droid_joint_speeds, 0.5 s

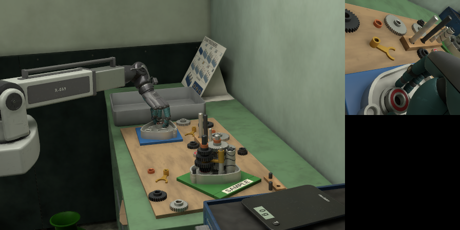R joints -37 86 134 -37 -88 93, 616 285 57, -1 0 -100, 59 -81 0, 39, tips 15 17 122, 24 71 123, 6 71 122, -7 29 65, -17 31 56. Torso joints 680. Base. Camera 305 -1556 695, 18 93 -31, 98 -20 -4

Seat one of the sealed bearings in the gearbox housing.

[0.00, 0.04, -0.002, 0.00, -0.03, -0.03, 0.56, 0.000, 0.005, 0.000, 0.000, 0.006, 0.000, 0.000, 0.006, 0.000, -0.002, 0.002, 0.012, -0.003, 0.000, 0.017, 0.000, 0.000, 0.000, 0.000]
